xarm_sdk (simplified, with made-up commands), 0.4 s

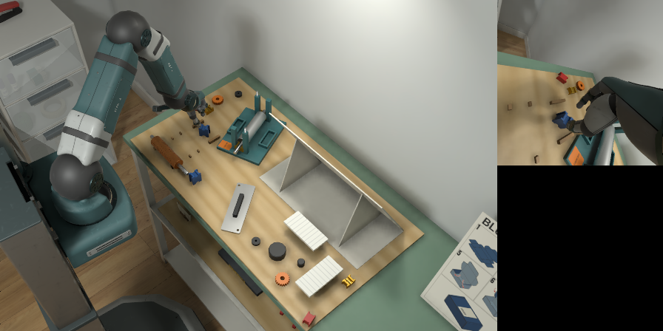R 514 286 86, 11 -11 -99, 73 69 0, 18, tips 15 23 124, 15 70 125, 6 43 74. Base. Camera -35 -896 1467, 32 53 -78, 84 -55 -2
arm.set_servo_cartesian([514.5, 286.2, 85.8, 179.9, 9.2, 133.5])
arm.set_gripper_position(160)
arm.move_thumb(14.7, 23.5, 124.4)
arm.move_index(15.4, 69.8, 125.4)
arm.move_middle(6.5, 43.3, 73.8)
base.move(0.0, 0.0, 0.0)

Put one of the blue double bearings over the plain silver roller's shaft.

arm.set_servo_cartesian([514.4, 285.3, 70.9, 179.9, 9.1, 133.4])
arm.set_gripper_position(157)
arm.move_thumb(14.8, 23.7, 124.8)
arm.move_index(15.3, 70.1, 125.4)
arm.move_middle(6.4, 43.3, 73.9)
